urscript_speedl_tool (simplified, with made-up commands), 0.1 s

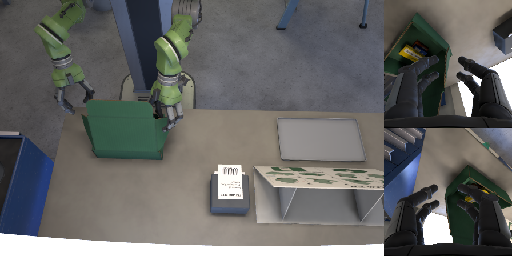R -381 930 558, 9 90 -42, 86 14 49, 37, tips 18 -27 146, 18 27 146, -18 27 146, -18 -26 146. L -95 910 485, -15 90 -41, 73 -18 -65, 37, tips 18 27 147, 18 -26 147, -18 -27 146, -18 26 147. Base. Camera 1898, 0 89 45, 100 0 0

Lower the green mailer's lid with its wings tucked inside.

right: speedl(in_tool([-0.077, -0.033, 0.009, -0.12, -0.02, -0.28]), a=5)
right: rq_move(178)
right: set_thumb([0.000, 0.000, 0.000])
right: set_index([0.000, 0.000, 0.000])
right: set_middle([0.000, 0.000, 0.000])
right: set_ring([0.000, 0.000, 0.000])
left: speedl(in_tool([0.000, 0.000, 0.000, 0.00, 0.00, 0.00]), a=5)
left: rq_move(179)
left: set_thumb([0.000, 0.000, 0.000])
left: set_index([0.000, 0.000, 0.000])
left: set_middle([0.000, 0.000, 0.000])
left: set_ring([0.000, 0.000, 0.000])
set_base([0.000, 0.000, 0.00])
